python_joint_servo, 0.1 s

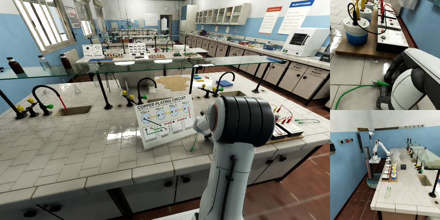R joints 20 17 122 -75 46 135, 536 -302 904, 34 -8 -94, -34 -94 -4, 6, tips 24 47 154, 25 87 157, 9 62 105, -14 57 93, -30 55 85. Torso joints 516. Base. Camera 28 139 1599, 80 -15 -59, -18 -98 0
arm.servo_j([0.345, 0.301, 2.128, -1.302, 0.811, 2.357])
arm.gripper.move(0.006)
arm.move_thumb(0.024, 0.047, 0.154)
arm.move_index(0.025, 0.087, 0.157)
arm.move_middle(0.009, 0.062, 0.105)
arm.move_ring(-0.014, 0.057, 0.093)
arm.move_little(-0.030, 0.055, 0.085)
torso.move(0.516)
base.move(0.000, 0.000, 0.000)

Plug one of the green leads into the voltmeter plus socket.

arm.servo_j([0.343, 0.315, 2.124, -1.315, 0.805, 2.378])
arm.move_thumb(0.025, 0.046, 0.154)
arm.move_index(0.025, 0.086, 0.156)
arm.move_little(-0.030, 0.055, 0.084)
